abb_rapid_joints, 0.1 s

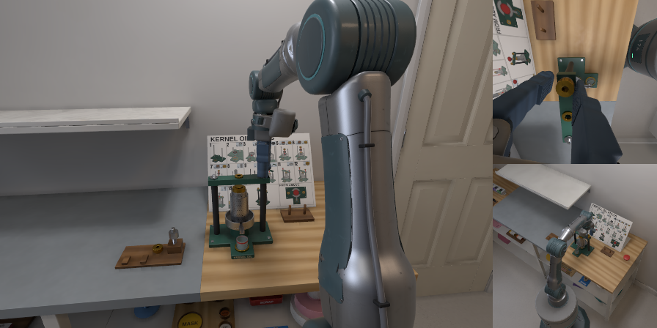R joints -7 11 95 0 74 -67, 518 58 228, 1 1 -100, -96 29 -1, 36. Torso joints 71. Base. Camera -180 167 515, 93 -8 -35, -9 -100 -1
MoveAbsJ [-6.7,10.8,94.6,0.3,74.0,-66.8], vmax, fine, tool0;
g_MoveTo 36.5;
Set_torso [70.9];
Set_base [0.0,0.0,0.0];

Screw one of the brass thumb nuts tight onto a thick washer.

MoveAbsJ [-5.8,10.8,94.4,0.0,74.6,-98.1], vmax, fine, tool0;
Set_base [0.0,0.1,0.0];
